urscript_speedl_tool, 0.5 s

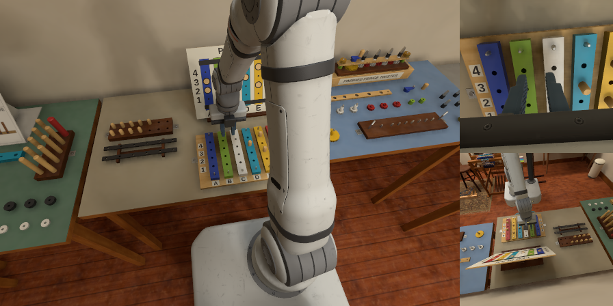R -7 611 496, 0 100 1, 99 0 16, 24. Base. Camera 675, 0 83 55, 100 0 0

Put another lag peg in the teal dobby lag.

speedl(in_tool([0.103, -0.217, 0.002, 0.00, 0.00, 0.00]), a=5)
rq_move(200)
set_base([0.000, 0.000, 0.000])
